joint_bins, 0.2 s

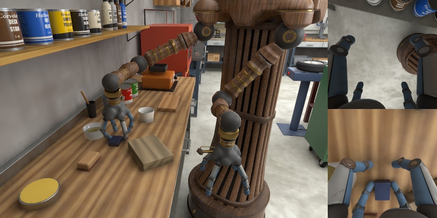R joints 41 64 -82 82 64 -101 -42, 736 -270 903, -10 -7 -99, 16 98 -9, 79, tips 0 -49 179, 50 0 179, 0 50 179, -51 0 179. L joints -71 38 96 113 -39 -104 52, 549 229 793, 0 0 -100, 0 -100 0, 195, tips 0 110 179, 110 0 179, 0 -110 179, -110 0 179. Torso joints 387. Camera 1279 589 1466, -65 -65 -40, -70 71 -1

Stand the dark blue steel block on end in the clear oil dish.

126 128 129 125 128 128 128 78 128 134 128 122 128 128 128 125 128 134 128 128 128 128 128 128 128 128 128 255 128 128 128 128 128 128 128 128 128 128 128 128 128
